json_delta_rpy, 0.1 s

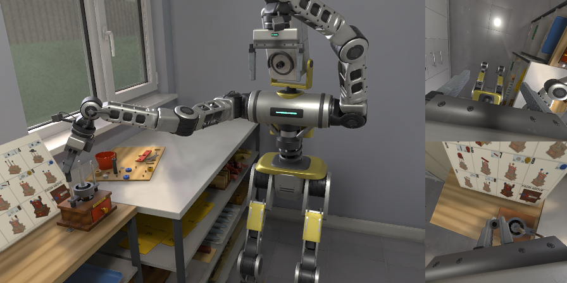R 571 -597 211, 24 -41 -88, -86 -51 0, 15. L 403 14 485, 0 0 -100, 0 -100 0, 110. Base. Camera 1306 192 624, -88 -35 -33, -36 93 -3

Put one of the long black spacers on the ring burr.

{"right": {"position": {"x": 0.3, "y": 0.2, "z": -15.5}, "grip": 0.00}}
